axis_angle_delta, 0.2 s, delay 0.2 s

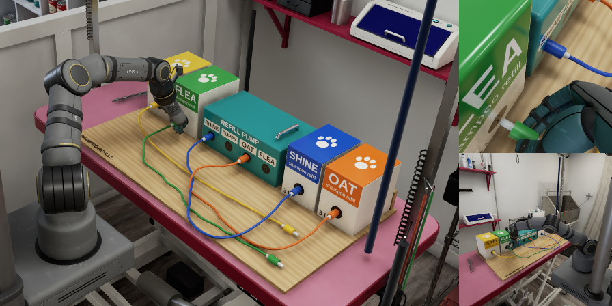R 582 214 898, 38 50 -78, -1 -84 -54, 13, tips 12 25 104, 18 50 105, 4 52 105. Base. Camera -536 -992 1889, 63 55 -55, 69 -72 7

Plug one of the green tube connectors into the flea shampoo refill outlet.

position: 1.5 0.0 0.1; rotation: 0.56 0.57 0.60 0.5; gripper: 0.0; thumb: 0.0 1.2 -0.3; index: -0.1 -0.8 -0.3; middle: 0.0 -0.4 -0.2
base: 0.0 0.0 0.0
